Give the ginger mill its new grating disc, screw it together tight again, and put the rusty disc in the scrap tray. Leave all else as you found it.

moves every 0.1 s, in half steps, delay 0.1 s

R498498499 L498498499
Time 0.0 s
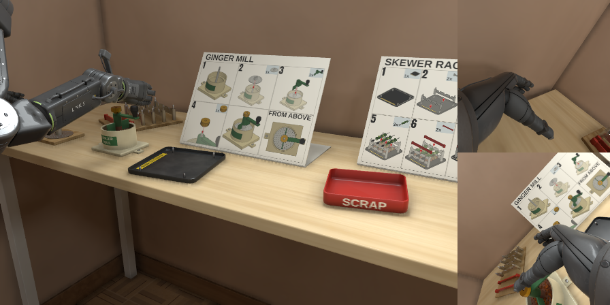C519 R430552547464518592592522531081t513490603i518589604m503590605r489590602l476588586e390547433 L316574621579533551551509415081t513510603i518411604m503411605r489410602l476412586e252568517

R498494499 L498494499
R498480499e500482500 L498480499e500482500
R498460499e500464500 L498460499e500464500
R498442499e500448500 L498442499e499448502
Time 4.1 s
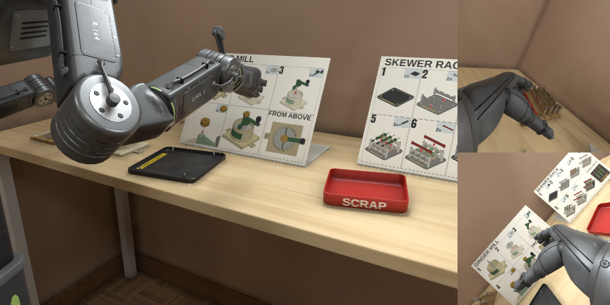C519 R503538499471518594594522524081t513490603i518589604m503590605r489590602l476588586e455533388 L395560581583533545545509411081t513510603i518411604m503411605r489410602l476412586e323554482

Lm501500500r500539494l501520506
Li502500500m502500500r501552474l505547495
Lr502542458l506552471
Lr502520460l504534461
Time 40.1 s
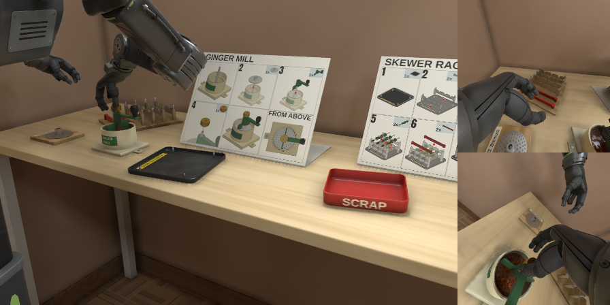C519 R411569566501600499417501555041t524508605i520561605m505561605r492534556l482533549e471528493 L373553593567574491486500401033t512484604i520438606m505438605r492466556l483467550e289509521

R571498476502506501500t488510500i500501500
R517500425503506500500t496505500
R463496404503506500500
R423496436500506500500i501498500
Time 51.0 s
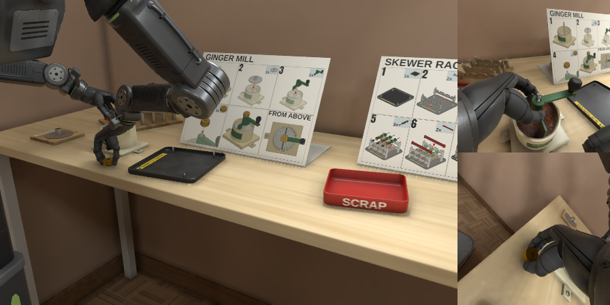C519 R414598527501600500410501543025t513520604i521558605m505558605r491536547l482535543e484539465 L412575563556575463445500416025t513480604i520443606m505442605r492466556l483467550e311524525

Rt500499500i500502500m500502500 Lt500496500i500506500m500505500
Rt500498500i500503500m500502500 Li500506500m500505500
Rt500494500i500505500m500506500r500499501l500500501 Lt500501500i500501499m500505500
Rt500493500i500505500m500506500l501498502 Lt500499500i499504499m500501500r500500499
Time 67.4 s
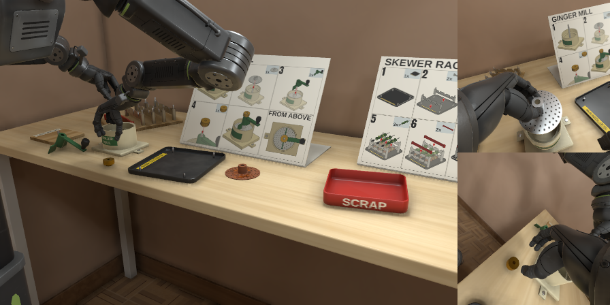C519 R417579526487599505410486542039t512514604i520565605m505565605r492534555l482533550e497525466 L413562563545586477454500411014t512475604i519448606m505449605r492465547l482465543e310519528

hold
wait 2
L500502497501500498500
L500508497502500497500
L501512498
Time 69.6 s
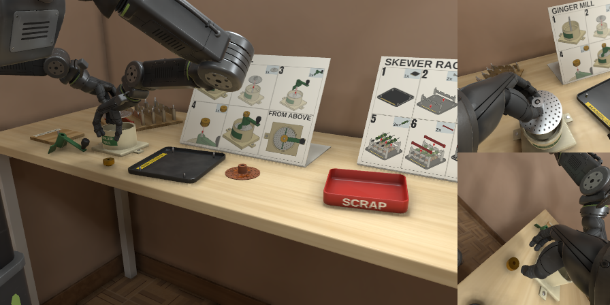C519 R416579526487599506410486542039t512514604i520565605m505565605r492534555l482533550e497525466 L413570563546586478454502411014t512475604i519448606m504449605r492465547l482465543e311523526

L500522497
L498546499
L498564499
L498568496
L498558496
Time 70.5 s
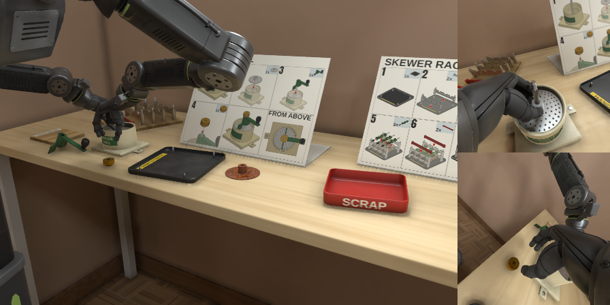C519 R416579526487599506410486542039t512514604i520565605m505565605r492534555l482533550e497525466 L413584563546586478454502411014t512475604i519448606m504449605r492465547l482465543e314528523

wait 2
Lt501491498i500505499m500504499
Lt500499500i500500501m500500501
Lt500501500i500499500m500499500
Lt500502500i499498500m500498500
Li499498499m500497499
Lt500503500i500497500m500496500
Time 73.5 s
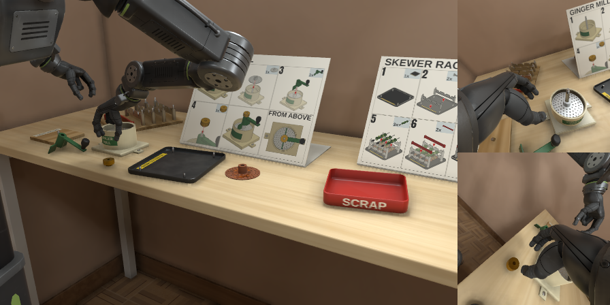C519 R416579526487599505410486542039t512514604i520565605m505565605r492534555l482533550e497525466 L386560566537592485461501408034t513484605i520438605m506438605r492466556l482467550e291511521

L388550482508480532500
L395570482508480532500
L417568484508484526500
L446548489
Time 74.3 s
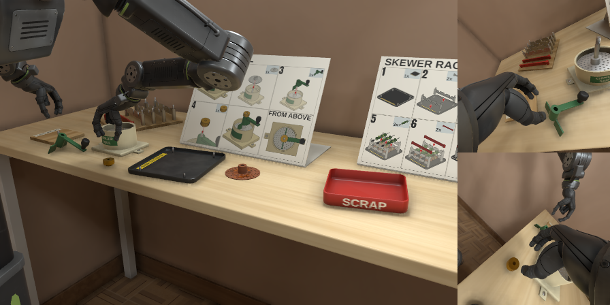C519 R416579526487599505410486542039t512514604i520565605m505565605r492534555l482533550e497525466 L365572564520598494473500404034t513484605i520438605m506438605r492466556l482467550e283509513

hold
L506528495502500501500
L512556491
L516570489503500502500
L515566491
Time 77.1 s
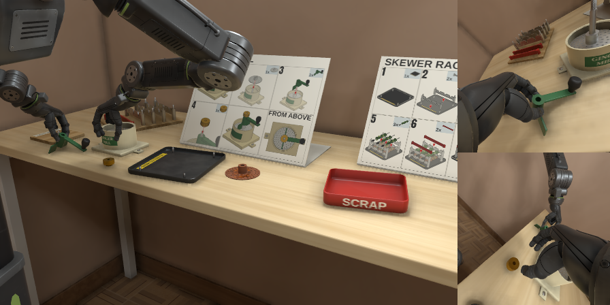C519 R416579526487599506410486542039t512514604i520565605m505565605r492534555l482533550e497525466 L369590562520598495473500404018t513475604i520445605m505445605r492466554l482467549e290520513

L508432499498504493500r500500498l501500498
L516408499494508488500r500500498l500500498
L524386501490512480500t501487496i499507498m500506498r500500498l500500498
L534372501488516473500t501485495i499508498r500500498l500500498
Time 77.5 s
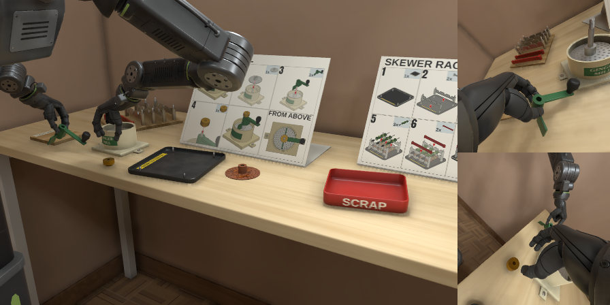C519 R416579526487599506410486542039t512514604i520565605m505565605r492534555l482533550e497525466 L371580562523597493471500404017t513475604i520445605m505446605r492467551l483467546e286513515

L547372501486518469500t502484494m500507497r500500498
L560382501484520468500r500500498l500500498
L580406501484520468500i499509497l500499498
L600432501484520468500t501485495r499499499e544494544
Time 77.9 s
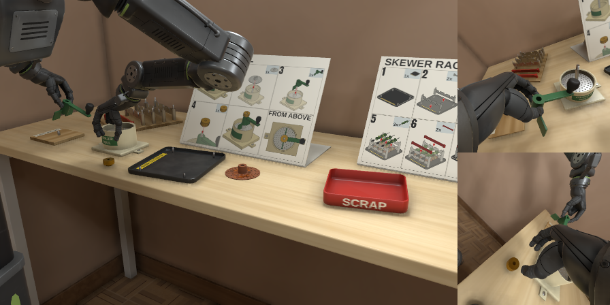C519 R416579526487599505410486542039t512514604i520565605m505565605r492534555l482533550e497525466 L378561563537591483462498408017t513474604i520445605m505445605r492467549l482467544e286507518

L620460501484520468500
L633480501484520468500
L636496501486518469500r500499499l500499499
L624506499489516471500
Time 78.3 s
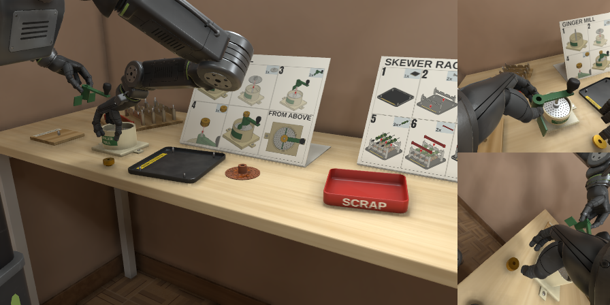C519 R416579526487599506410486542039t512514604i520565605m505565605r492534555l482533550e497525466 L397554563549582470451498413017t513475604i520445605m505446605r491466548l482466543e297510526

L591522499491510478500
R500498497 L555534497495506486500
L525532497
hold
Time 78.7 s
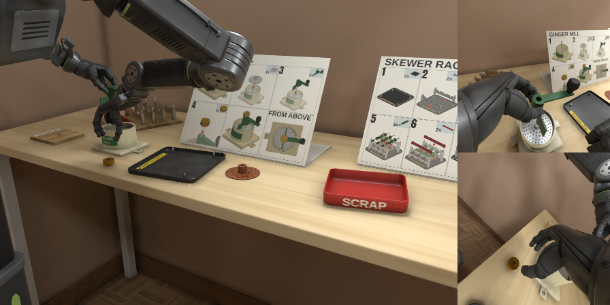C519 R417579526487599505410486542039t512514604i520565605m505565605r492534555l482533550e497525466 L412557563556575463446499416017t513475604i520445605m505446604r492465547l482465542e307515529

Lr500499499
hold
hold
hold
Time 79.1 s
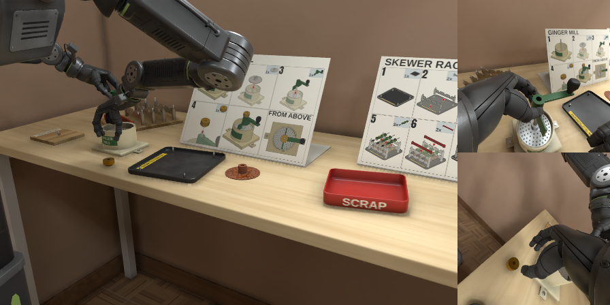C519 R416579526487599505410486542039t512514604i520565605m505565605r492534555l482533550e497525466 L412559563556574463446500416017t513475604i520445605m505446604r492464547l482465542e307516529

L500500497500500497500
L497504498496504489500
L494506498492508481500
L496510499493506482500
L497512500
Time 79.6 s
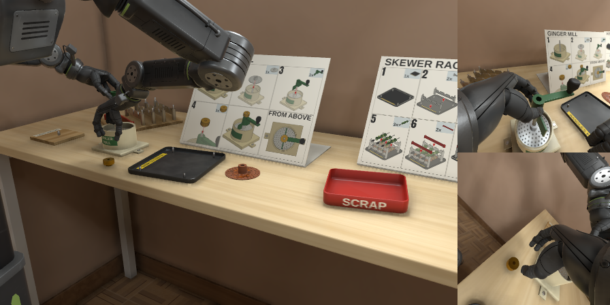C519 R416579526487599506410486542039t512514604i520565605m505565605r492534555l482533550e497525466 L412560563559570460444501417017t513475604i520445605m505446604r492464547l482465542e307517528

L498512499
L500514497
L500512497
L500514497
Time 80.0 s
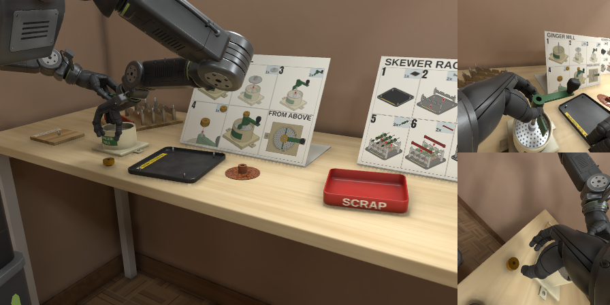C519 R416579526487599506410486542039t512514604i520565605m505565605r492534555l482533550e497525466 L412562563561567459443502418017t513475604i520445605m505446604r492464547l482465542e307518527

L498514499
L500514497
L500514497
L500512497
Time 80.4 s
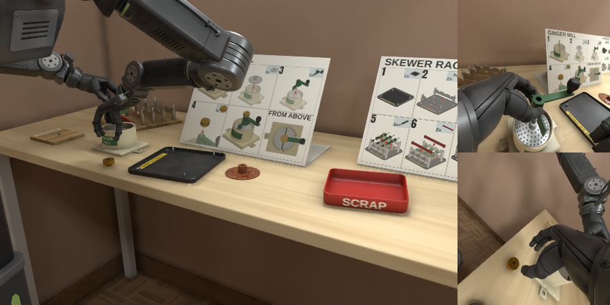C519 R416579526487599505410486542039t512514604i520565605m505565605r492534555l482533550e497525466 L412565563561568459443502418017t513475604i520445605m505446604r492464547l482465542e308519527

L500512497e506502502
L500512497
hold
hold
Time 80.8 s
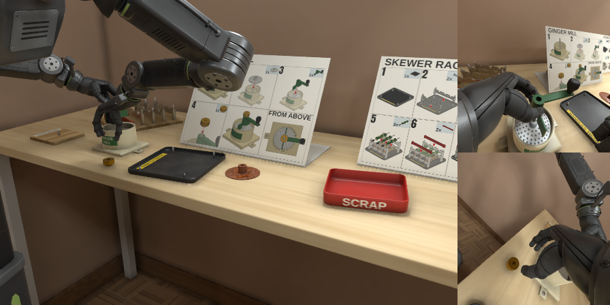C519 R416579526487599506410486542039t512514604i520565605m505565605r492534555l482533550e497525466 L412567563561567459443502418017t513475604i520445605m505446604r492464547l482465542e308520527

hold
hold
R489536501494500488500 L500516497
R482570504490500477500 L500532497
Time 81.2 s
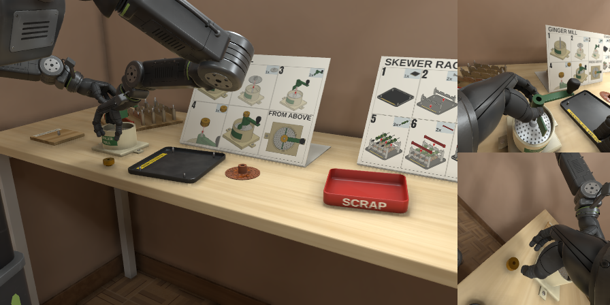C519 R416580526488599505410487542039t512514604i520565605m505565605r492534555l482533550e496526467 L412568563561568459443502418017t513475604i520445605m505446604r492464547l482465542e308520527

R481586505489500474500 L498540499
R485578503493500480500 L498538499
R492564501 L498530499
R497552498 L500524497
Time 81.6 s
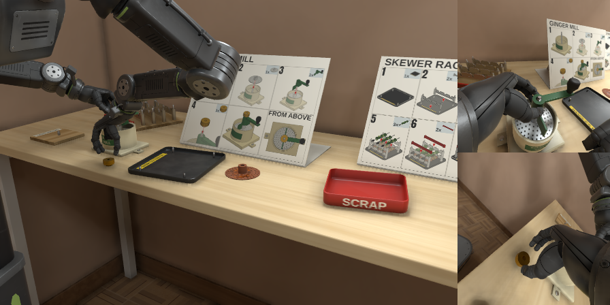C519 R414593527499600500409500542039t512514604i520565605m505565605r492534555l482533550e489531471 L412574563561567459443502418017t513475604i520445605m505446605r492464547l482465542e310524525

R500534497 L498516496
R500518497
hold
hold
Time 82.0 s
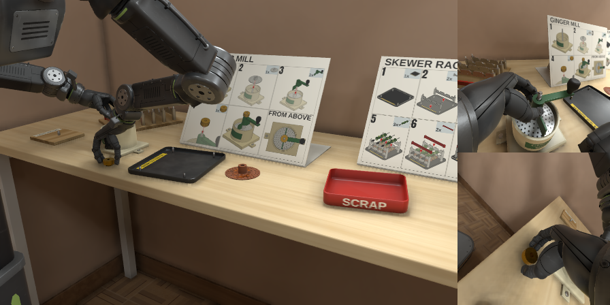C519 R414598527500600500409500542039t512514604i520565605m505565605r492534555l482533550e488532471 L412576563562567459443502418017t513475604i520445605m506445604r492464547l482465542e311525524

R498500499
hold
L500498497
hold
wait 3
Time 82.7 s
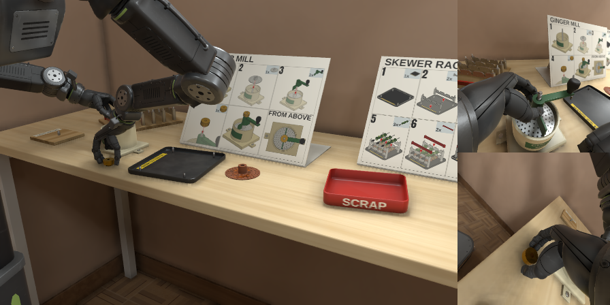C519 R414598527500600500409500542039t512514604i520565605m505565605r492534555l482533550e488533471 L412576563561568459443502418017t513475604i520445605m505445605r492464547l482465542e311525524

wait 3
Lt501486496
R498500499500502500500t500506500i500494500m500494500 L500500497t500493498i499504499m500504499
Rt500512500i500488500m500489500 Lt500501500i500499500m500499500
Rt500512500i500488500m500488500
Lt500501500i500498500m500498500
Rt501505498i499499499m500500499l500500499 L500500497t500502500i500498500m500498500
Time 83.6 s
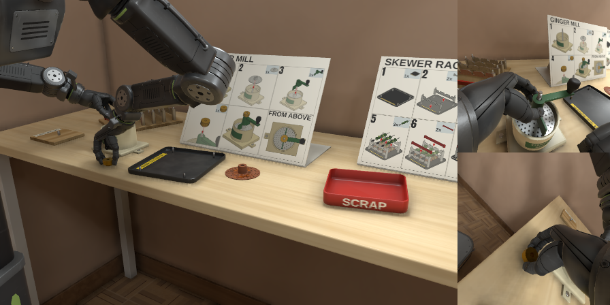C519 R414598527500600500410500543024t512520605i521557606m505557606r492534555l482533550e488533471 L412576563561567459443502418020t513476604i520443605m506444605r492464547l482465542e311525524

Rt502512496i499497498m500498497r500500498l500500498 L497496500t500503500i500497500m500496500
Rt502518494i498494497m500495496 L484482508t500506500i500495500m500495500r500501503l500500502
R500496497t502515495r500500497l501500498 L470464520i500496500l500501502
R500480497t501516496i499489498m500491498l501500498 L455450529t500504500i500498500r500501506l501502505
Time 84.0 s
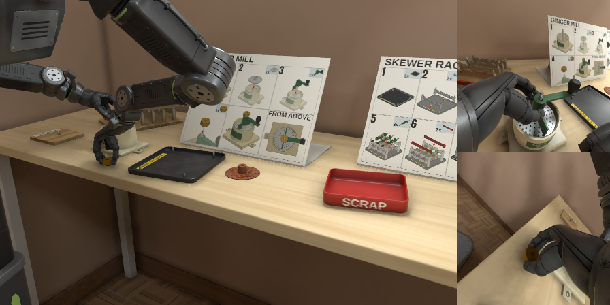C519 R414598527500600500410500543023t513522604i520558605m505558604r492534553l482533548e488533471 L411575564561567459443502418028t513480604i520439605m506440605r492465548l482465543e311525524

R500462497r500500498 L446444534500498500500m500498500r500501504l500501503
R498438499500498500500r500500498l500500498 L435446546500488503500
R500420500500496500500t502517495i498491497r499500498l500500498 L425448558501476506500r500500502l500500501
R500398500500494500500 L416452567501466506500r500500502l500500501
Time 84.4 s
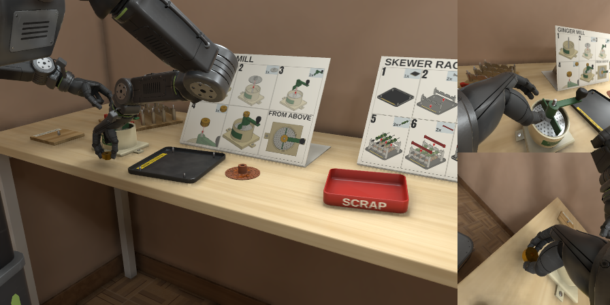C519 R414592527500600500410500543022t512522604i521557606m505557605r492533551l483533546e489531471 L402567570562568461446502416033t513483604i520438605m506438605r492466553l482466547e305521524

R500380500500490500500r500500498l500500498 L410452572502460507500
R500372503500488500500 L406454574501458508500r500500502l500500501e451446498
R500372507499488502500 L406452577503458510500l501501502e455446496
R499386524499488502500 L406454577503456510500
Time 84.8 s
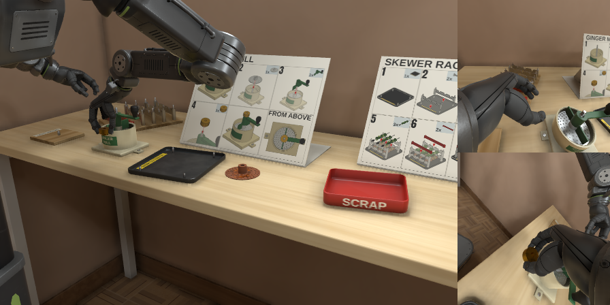C519 R414571528500600500407500538023t512522604i520557605m505557605r492533549l482533544e494524475 L386559584566571477467500405033t513483604i520438605m506437605r492466555l482467548e294510524

R500406546499488502500i499491498r499501499l500501499 L411456573503458510500l500500501
R500434573500486500500 L434468553502470507500l500500501
R498458597500486500500 L462480529
R499476616500488500500 L484492511502492501500
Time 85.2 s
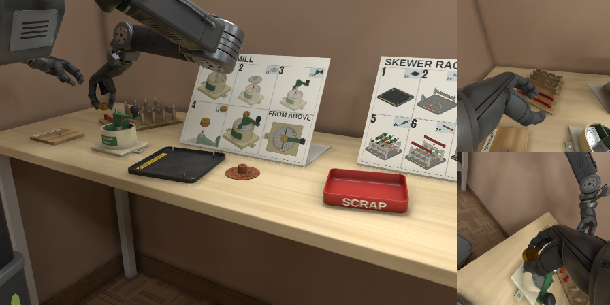C519 R414560536500600500405500532023t512522604i521557605m505557605r491534548l482534543e493519480 L375554593566574489484500401033t513483604i520438605m506437605r492466556l482467550e290506523

R499488626500488500500r500501499l500501499 L496496502
R499498620500490500500
R498506607502490501500 L502498497500500500500
R498522574503494500500
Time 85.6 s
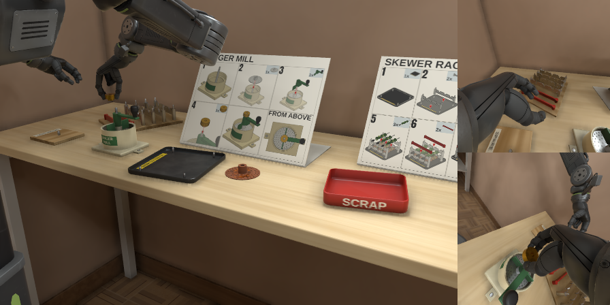C519 R413558557500600499403500525022t512522604i521557605m505557605r492535547l482535543e481516495 L374554595566574491487500401033t513483604i520438605m506437605r492466556l482467550e290506522

R501534541
R502530517
R503520502
hold
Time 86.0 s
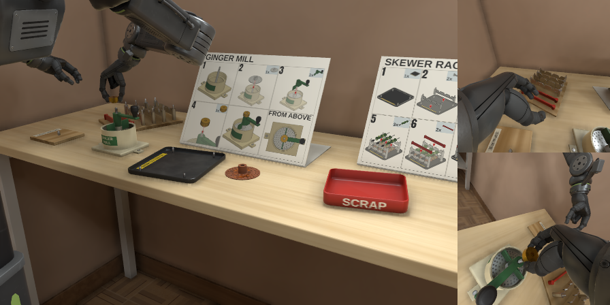C519 R413563563500600499403500524022t512522604i521557605m505557605r492535547l482535542e477517498 L374554594566574491486500401033t513483604i520438605m506437605r492466556l482467550e290506522

hold
hold
L500498497
hold
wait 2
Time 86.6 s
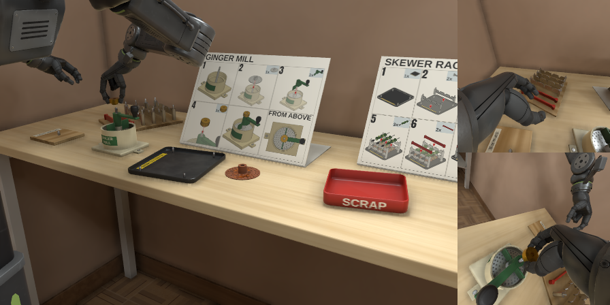C519 R413563563500600500403500524022t512522604i521557605m505557605r492535547l482535542e477517498 L373554594566574491486500401033t513483604i520438605m506437605r492466556l482467550e290506522

R502496497
Rt503517495r500501500
hold
R502498497
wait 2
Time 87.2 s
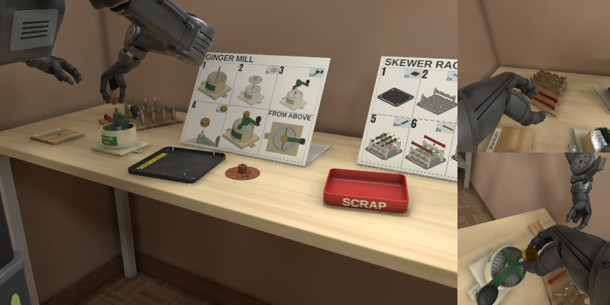C519 R413563563500600500403500524023t513522604i521557605m505557605r492536547l482535542e477517498 L373554594566574491486500401033t513483604i520438605m506437605r492466556l482467550e290506522

R502500497
R502504497
R502508497
R502510497
R502510497
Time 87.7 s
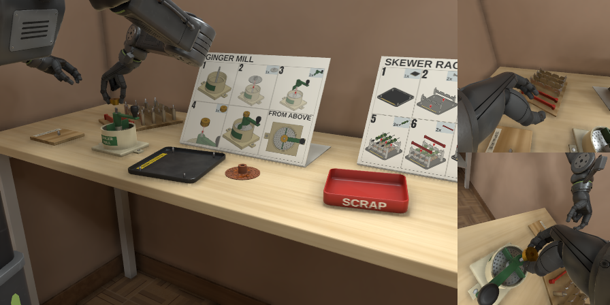C519 R413564563500600500403500524023t513522604i521557605m505557605r492536547l482535542e477518497 L373554594566574491486500401033t513483604i520438605m506437605r492466556l482467550e290506522

R502508497
R502508497
R502508497
R501510496
